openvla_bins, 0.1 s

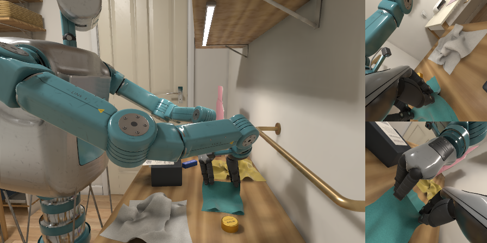R 169 192 703, 15 97 21, 6 -22 97, 0, tips 15 38 126, 22 50 126, 4 50 126. L 82 192 708, 14 98 15, 6 -16 99, 0, tips 14 -34 125, 21 -48 125, 4 -50 126. Base. Camera 378, 0 -98 -19

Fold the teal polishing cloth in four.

128 127 128 128 128 128 0 128 128 128 128 128 128 128 128 128 128 127 128 128 128 128 0 128 128 128 128 128 128 128 128 128 128 128 128
